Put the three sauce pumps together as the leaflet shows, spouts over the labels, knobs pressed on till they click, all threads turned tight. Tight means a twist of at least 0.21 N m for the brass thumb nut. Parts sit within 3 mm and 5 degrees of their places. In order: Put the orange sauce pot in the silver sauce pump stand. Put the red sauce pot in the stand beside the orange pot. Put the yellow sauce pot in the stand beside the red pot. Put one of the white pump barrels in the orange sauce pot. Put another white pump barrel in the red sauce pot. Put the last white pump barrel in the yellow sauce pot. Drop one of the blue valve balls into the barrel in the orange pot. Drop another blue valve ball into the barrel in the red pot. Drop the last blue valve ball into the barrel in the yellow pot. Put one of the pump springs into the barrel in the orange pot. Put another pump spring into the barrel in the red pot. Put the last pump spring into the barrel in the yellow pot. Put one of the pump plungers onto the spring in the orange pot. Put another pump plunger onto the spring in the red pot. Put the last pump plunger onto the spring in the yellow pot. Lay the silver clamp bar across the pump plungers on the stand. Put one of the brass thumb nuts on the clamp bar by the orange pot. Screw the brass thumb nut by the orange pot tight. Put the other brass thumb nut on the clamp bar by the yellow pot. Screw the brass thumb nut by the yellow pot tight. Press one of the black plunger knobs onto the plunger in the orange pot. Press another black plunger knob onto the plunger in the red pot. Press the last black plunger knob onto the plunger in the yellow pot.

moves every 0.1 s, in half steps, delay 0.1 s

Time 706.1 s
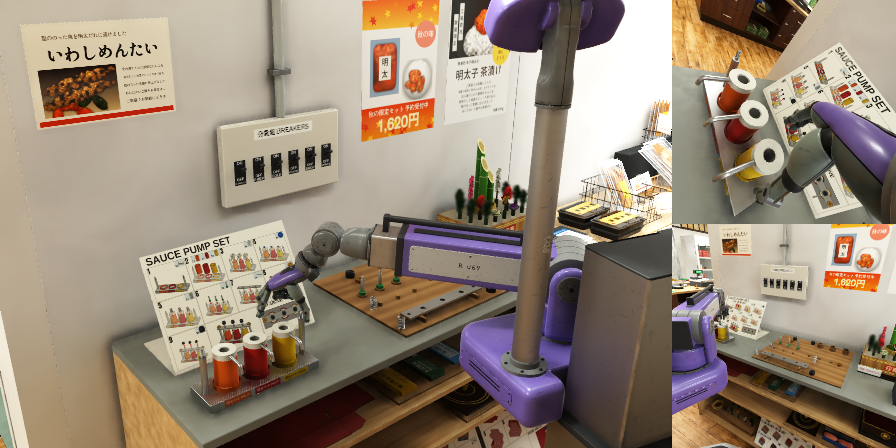C521 R469693606500600501402500522093t515490622i524604619m506605623r491531578l481532570e521644597

R491458485498514500500
R482444473498524500500
R480436469500528500500
R483426475502524500500
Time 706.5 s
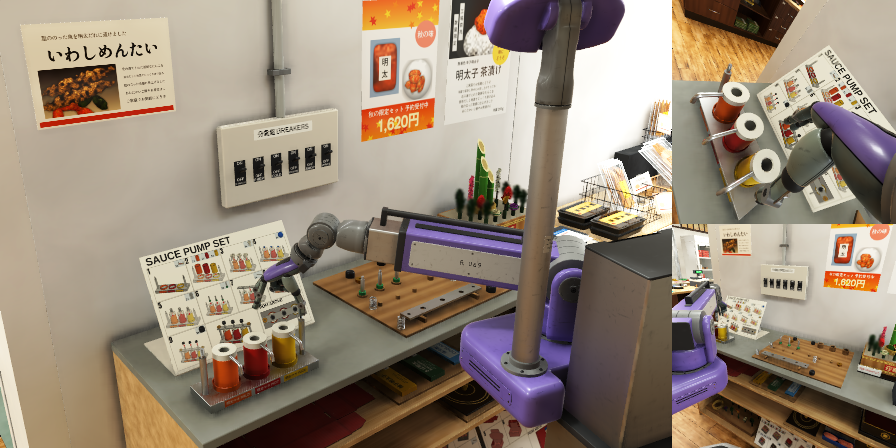C521 R466685603500600500406501533093t515490622i524604619m506605623r491531579l481532570e519638594

R494424492
R508438508500494500500
R517460523500482500500
R522490529500474500500
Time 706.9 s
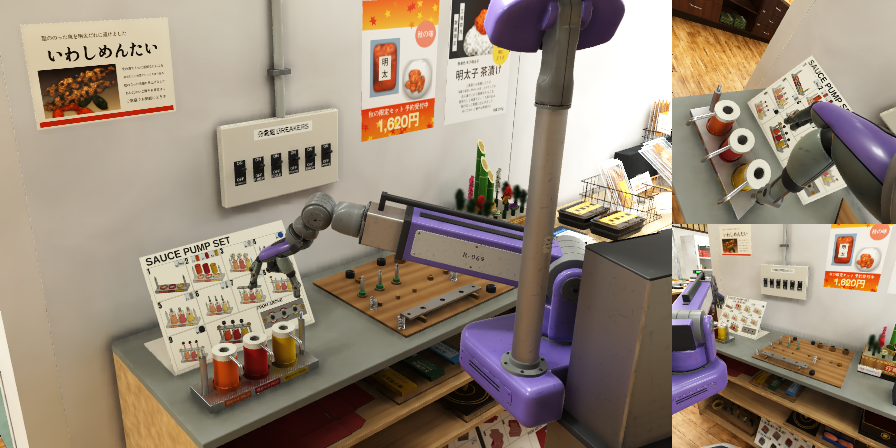C521 R465673601500600500408500539093t515490622i524604619m506605623r491531579l481532570e517627590

R522516529498474500500
R517546523498480500500
R511562515500488500500
R506564502
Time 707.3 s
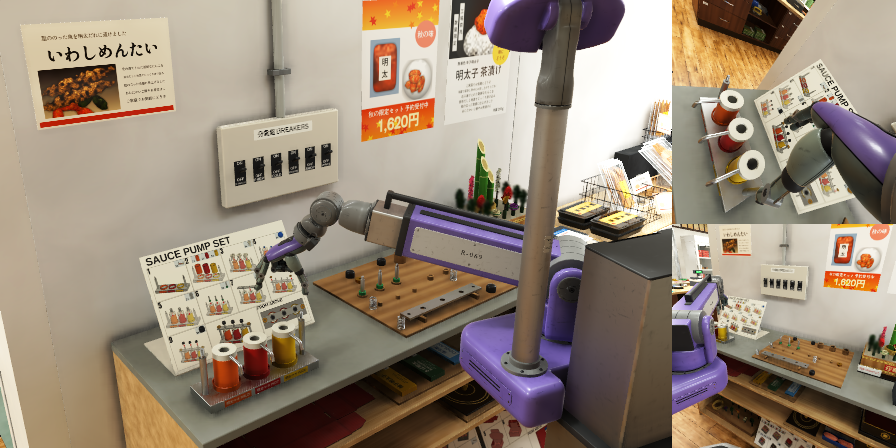C521 R469675606501600500403501524093t515490622i524604619m506605623r491531579l481532570e521629598

R502550498500500502500
R500528496
hold
hold
